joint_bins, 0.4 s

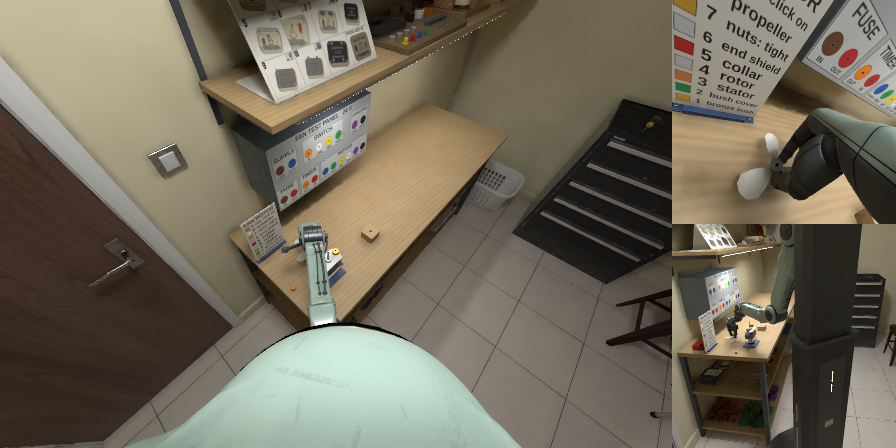R joints -14 17 73 3 -53 -5, 677 176 58, 0 0 -100, 95 31 0, 6, tips 19 37 148, 21 70 150, 8 53 83, -13 48 74. Torso joints 783. Base. Head 5 52. Camera 105 7 956, 61 5 -79, 9 -100 0

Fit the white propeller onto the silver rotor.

136 117 193 131 74 123 0 128 129 127 129 127 128 128 128 124 128 130 125 128 128 128 128 128 128
